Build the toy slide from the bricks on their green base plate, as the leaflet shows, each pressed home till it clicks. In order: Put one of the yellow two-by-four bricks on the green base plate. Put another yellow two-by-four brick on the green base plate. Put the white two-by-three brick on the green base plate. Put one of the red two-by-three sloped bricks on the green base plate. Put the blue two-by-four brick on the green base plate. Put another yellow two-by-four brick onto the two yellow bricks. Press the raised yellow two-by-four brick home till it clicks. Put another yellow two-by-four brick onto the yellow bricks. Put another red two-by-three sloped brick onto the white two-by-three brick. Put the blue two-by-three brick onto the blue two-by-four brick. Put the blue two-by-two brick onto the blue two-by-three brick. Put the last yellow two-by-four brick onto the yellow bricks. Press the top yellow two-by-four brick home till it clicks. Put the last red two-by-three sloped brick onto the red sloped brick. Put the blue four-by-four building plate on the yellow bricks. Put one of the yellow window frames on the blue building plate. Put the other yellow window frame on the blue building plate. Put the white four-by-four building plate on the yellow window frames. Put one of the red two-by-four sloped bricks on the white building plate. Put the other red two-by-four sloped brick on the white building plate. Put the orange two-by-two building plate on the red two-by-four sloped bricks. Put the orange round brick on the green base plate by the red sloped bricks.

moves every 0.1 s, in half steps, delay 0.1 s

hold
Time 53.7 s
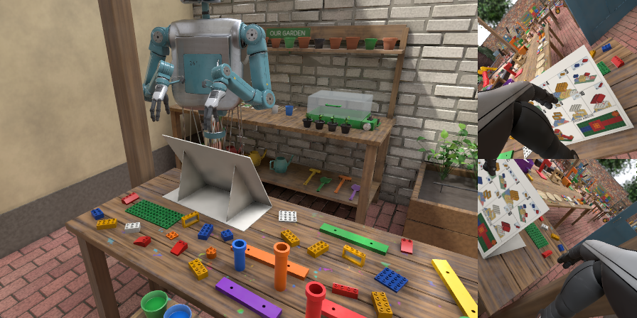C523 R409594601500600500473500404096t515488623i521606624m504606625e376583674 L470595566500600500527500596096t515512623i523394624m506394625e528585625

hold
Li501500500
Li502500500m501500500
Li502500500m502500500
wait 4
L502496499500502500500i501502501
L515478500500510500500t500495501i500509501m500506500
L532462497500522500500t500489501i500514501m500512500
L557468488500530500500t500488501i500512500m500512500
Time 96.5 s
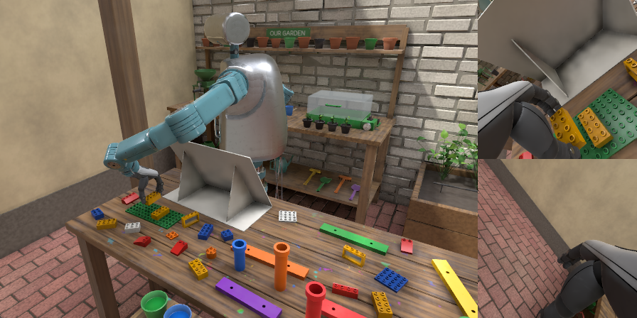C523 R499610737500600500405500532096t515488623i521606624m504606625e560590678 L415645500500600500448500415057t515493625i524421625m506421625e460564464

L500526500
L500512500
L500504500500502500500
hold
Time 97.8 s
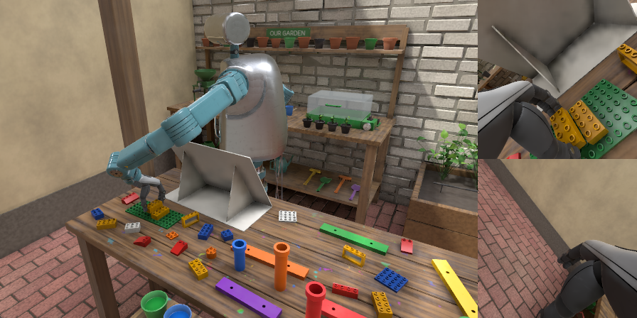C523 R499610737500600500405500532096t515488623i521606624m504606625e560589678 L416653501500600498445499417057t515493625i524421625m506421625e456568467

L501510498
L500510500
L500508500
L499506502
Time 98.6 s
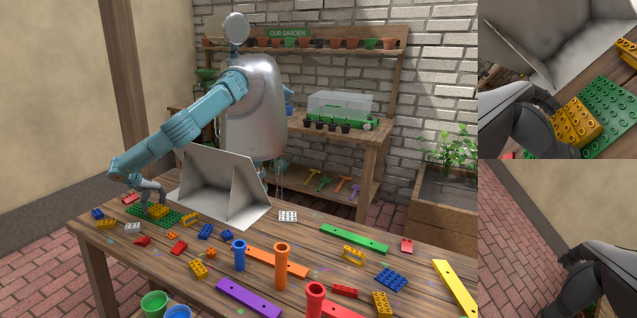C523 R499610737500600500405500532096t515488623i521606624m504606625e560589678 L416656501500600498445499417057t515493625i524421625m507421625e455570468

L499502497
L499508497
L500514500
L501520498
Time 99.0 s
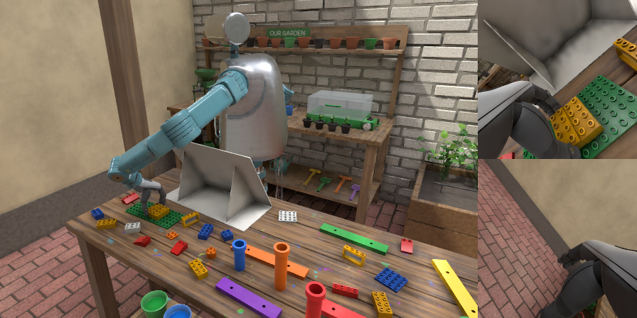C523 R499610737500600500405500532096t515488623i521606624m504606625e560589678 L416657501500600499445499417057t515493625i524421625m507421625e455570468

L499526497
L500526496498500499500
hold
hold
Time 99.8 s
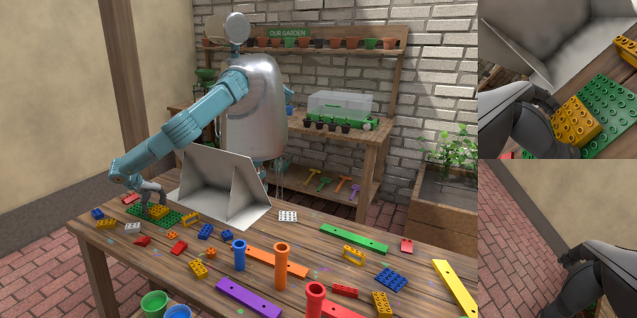C523 R499611737500600500405500532096t515488623i521606624m504606625e560589678 L416658501500600500445500416057t515493625i524421625m507421625e455570468

L501526498495500497500
L499526497496500495500
L500522496498500499500
L500518496501500503500
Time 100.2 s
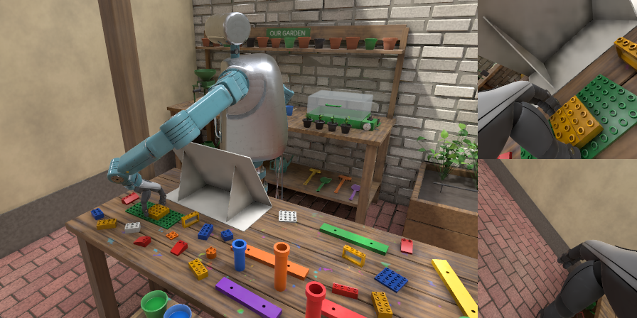C523 R499611737500600500405500532096t515488623i521606624m504606625e560590678 L416658501502600498445500416057t515493625i524421625m507421625e454571469

L500514496
L500510496499500502500
L499506497
L499502497t502468495i499516497m499516496
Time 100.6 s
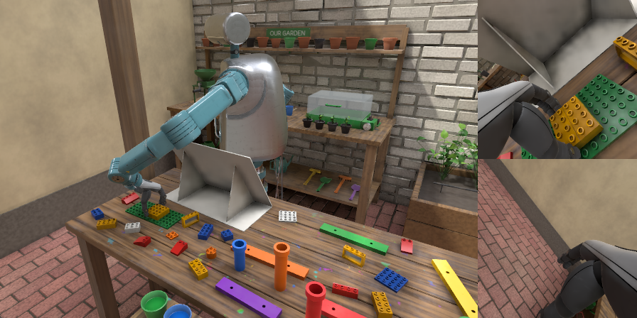C523 R499610737500600500405500532096t515488623i521606624m504606625e560590678 L416657501501600498445499416057t515493625i524421625m507421625e455571468

Lt500489500i500505500m500505499
L499502497t500501500i500499500m500499500
Lt500501500i500499500
Lt500501500i500498500m500499500
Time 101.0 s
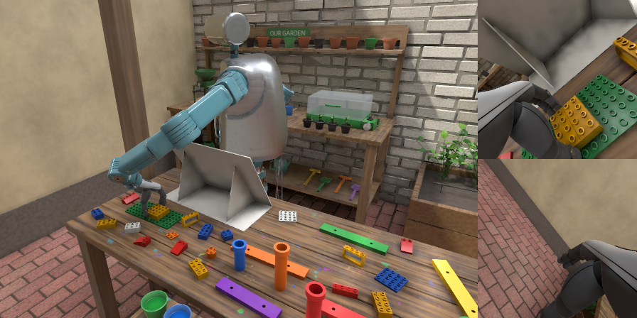C523 R499610737500600500405500532096t515488623i521606624m504606625e560589678 L416657501501600498445499416061t515495625i524420625m507420625e455570468

Lt500502500i500498500m500498500
Lt500504500i500493500m500493500
Li500492500m500490500
Lt500500499m500489500
Lt500498500m500492500
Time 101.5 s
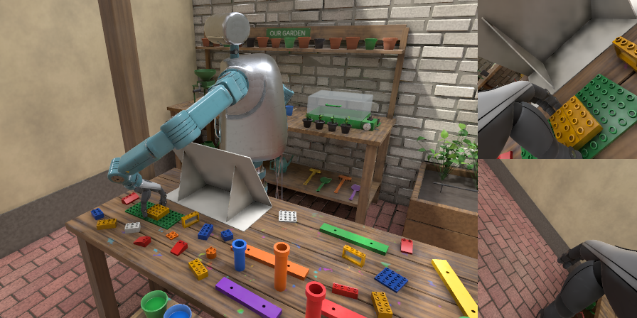C523 R499610737500600500405500532096t515488623i521606624m504606625e560589678 L416657501501600498445499416071t515499625i524413626m507414625e455570468

L500496500m500498500
L500476500500498500500t500498500m500502500
L499452497500494500500t500499500m500503501
L496442491500482500500
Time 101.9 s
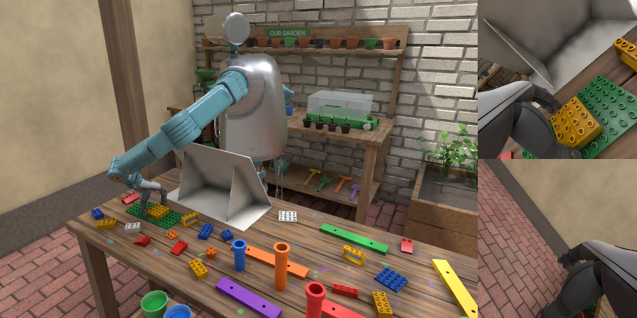C523 R499610737500600500405500532096t515488623i521606624m504606625e560589678 L416656501501600498446499416073t515497624i524410625m507408625e456569467

L490442481502470501500t500497500i500502500m500503500
L483452468502464501500t500492500i500508500m500508500
L477464458500462500500t500488500i500512500m500512500
L473478449500462500500t500494500i500506500m500508500
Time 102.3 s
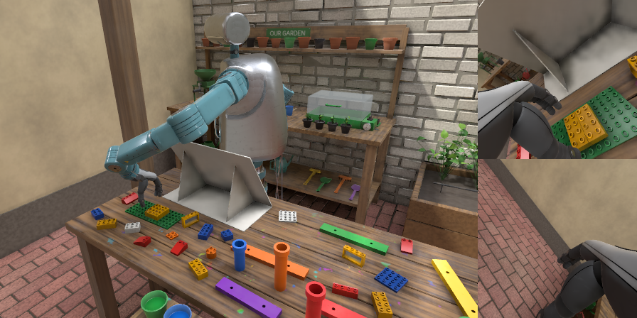C523 R499610737500600500405500532096t515488623i521606624m504606625e560589678 L414644497500600499462499408066t515493624i524413626m507412625e462564463

L470486446502464501500t500490499i499504500m500505499
L471494444502464501500t499500500i500502500m500502500
L473500445500464500500t500497500i500504500m500503500
L472508447500464500500t501487499i500508499m500508499e495498502
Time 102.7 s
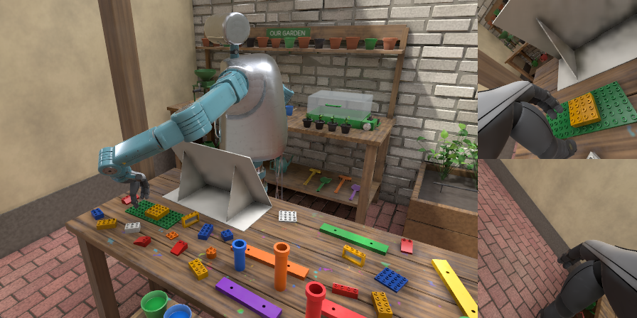C523 R499610737500600500405500532096t515488623i521606624m504606625e560589678 L408640486500600500488500401047t515483624i524421626m506421625e465563462

L473516452499466502500t500499500i500502500m500502500
L481526467499474502500t500502500i500499500
L494532486500484500500
L497526496500492500500
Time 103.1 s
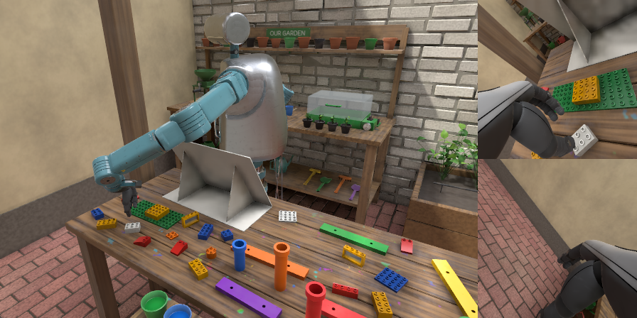C523 R499610737500600500405500532096t515488623i521606624m504606625e560589678 L403643476500600500512500401041t515480624i524425625m507425625e464563462

L500514500
L500504500
hold
hold
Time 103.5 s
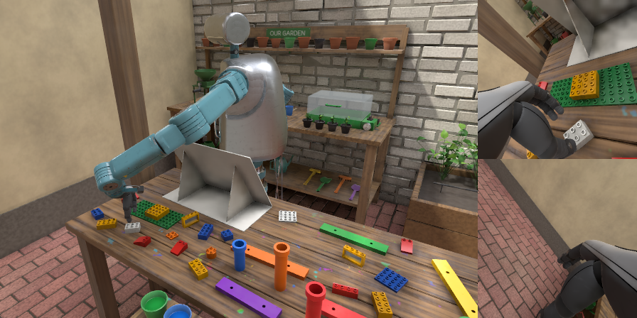C523 R499610737500600500405500532096t515488623i521606624m504606625e560589678 L403647476500600500515500401044t515483624i524424625m507424625e463565463

hold
L500518500
L498536499
L498546499
L498544499499500502500
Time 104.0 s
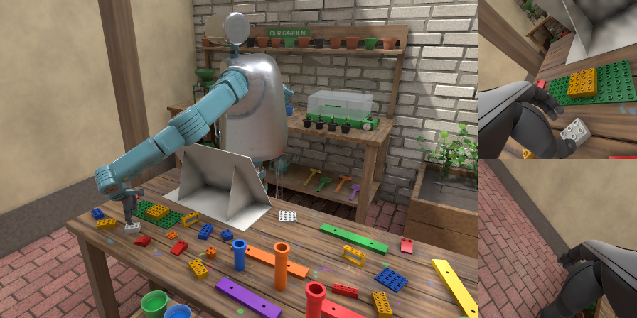C523 R499610737500600500405500532096t515488623i521606624m504606625e560589678 L403651476500600500515500401044t515483624i524424625m507424625e462567464

L500536500
L500526500
hold
L500504500
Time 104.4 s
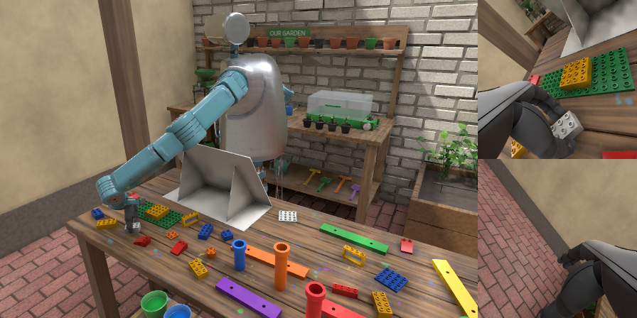C523 R499610737500600500405500532096t515488623i521606624m504606625e560589678 L403658475500600500515500401044t515483624i524424625m507424625e459571466

L500500500
Lt500495500i500505500m500505500
hold
Li500505500m500505500
Lt500496500i500505500m500505500
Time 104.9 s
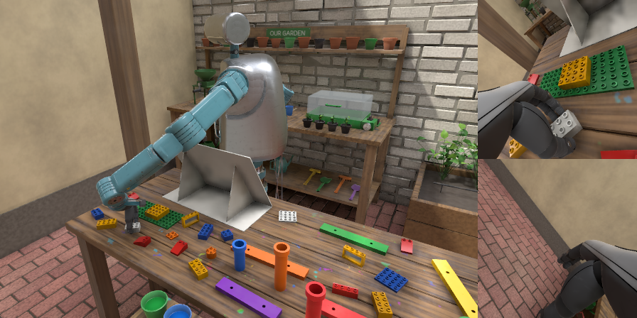C523 R499610737500600500405500532096t515488623i521606624m504606625e560589678 L403659476500600500515500401037t515480624i524427625m506428625e459571466

Li500505500m500505500
Lt500496500i500505500m500505500
Lt500501500i500505500m500502500
Lt500493499i499503499m500503499
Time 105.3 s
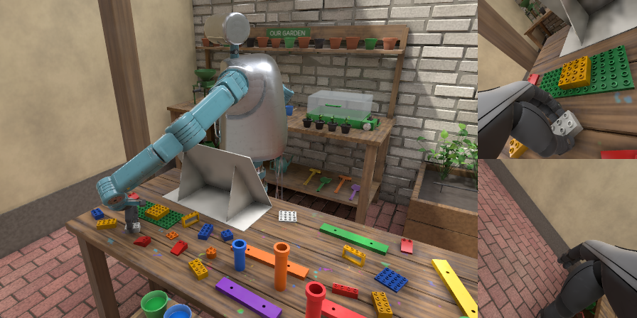C523 R499610737500600500405500532096t515488623i521606624m504606625e560589678 L403659476500600500515500401030t515477624i524432626m507433626e459571466

Lt502477494i499509497m499510496
Lt504463486i498515494m499516493
L500488500500502500500t504462484i498518494m499518492
L501464503500510500500t504462484i497520493m499519491
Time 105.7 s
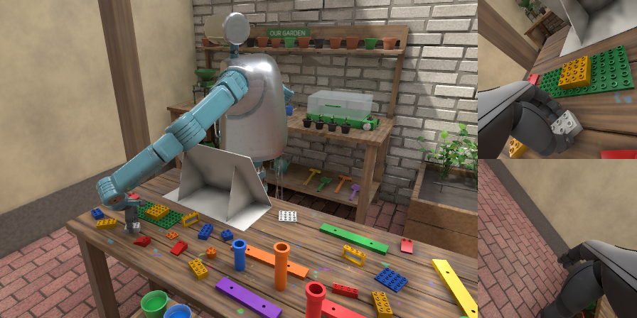C523 R499610737500600500405500532096t515488623i521606624m504606625e560589678 L403659476500600500515500401026t515475624i524434625m506434625e459571466

L502446510500518500500m499520491
L504442522500528500500
L505448537501534498500
L508460549501536498500e491480500
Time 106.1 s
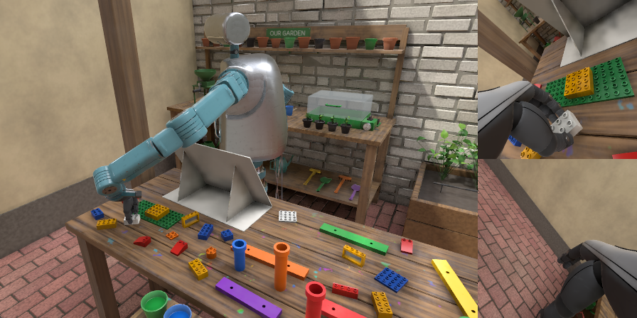C523 R499610737500600500405500532096t515488623i521606624m504606625e560589678 L403649478499600499503499400025t516474624i523434625m506434625e461567464

L509472559500534500500
L509482564500534500500
L510490566501534498500
L512496567501536498500
